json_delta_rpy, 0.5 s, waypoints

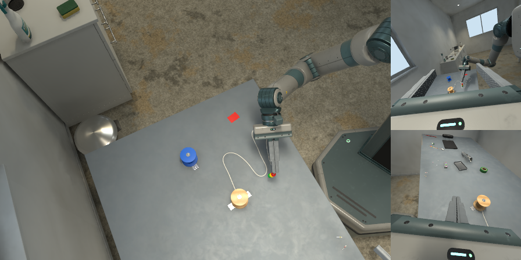R 499 -316 931, 58 56 -59, 70 -71 0, 0. L 543 67 1238, -18 -98 -7, -97 19 -16, 128. Camera 929 -123 2305, -24 -34 -91, -65 75 -11

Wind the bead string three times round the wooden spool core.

{"right": {"position": {"x": 0.4, "y": 0.6, "z": 8.7}, "rotation": {"roll": 0.2, "pitch": -0.1, "yaw": 0.2}}, "left": {"position": {"x": -0.2, "y": 0.1, "z": 0.0}, "rotation": {"roll": 0.0, "pitch": -0.1, "yaw": 0.0}}}
